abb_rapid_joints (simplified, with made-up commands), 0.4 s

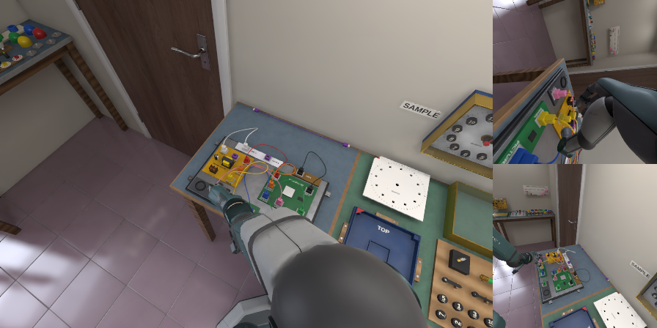R joints -101 35 124 -34 -47, -29 552 68, 36 50 -79, -73 68 10, 32, tips 17 14 111, 16 78 114, 6 43 74. Torso joints 640. Base. Head 77 58. Camera -45 240 742, 11 51 -85, 98 -22 0
MoveAbsJ [-100.6,34.6,124.3,-34.3,-47.5], v10, fine, tool0;
g_MoveTo 32.1;
Set_thumb [16.8,13.8,111.4];
Set_index [15.7,78.3,113.9];
Set_middle [6.5,43.5,73.9];
Set_torso [639.6];
Set_base [0.0,0.0,0.0];
Set_head [77.3,58.4];

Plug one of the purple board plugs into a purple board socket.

MoveAbsJ [-98.8,40.9,97.4,-3.0,-24.4], v400, fine, tool0;
g_MoveTo 45.5;
Set_thumb [15.0,5.6,121.9];
Set_index [15.3,88.8,123.2];
Set_middle [6.5,43.5,74.1];
Set_base [0.3,0.0,0.0];
Set_head [77.2,58.4];
